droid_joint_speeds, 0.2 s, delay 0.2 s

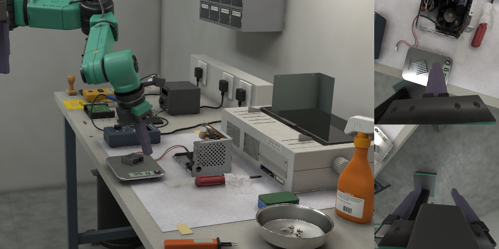R joints 121 59 -96 104 -70 106 -134, 370 -182 1106, 0 0 -100, 0 -100 0, 80. L joints 91 30 -110 93 75 -85 -49, 526 169 871, 11 33 -94, 91 -42 -3, 0. Torso joints 752. Camera 1148 -1000 1327, -39 88 -28, 91 41 3

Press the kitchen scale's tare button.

[0.00, 0.00, 0.00, 0.00, 0.00, 0.00, 0.01, 0.00, -0.22, -0.03, 0.27, -0.59, 0.40, 0.30, -0.78, 1.00, 0.000]
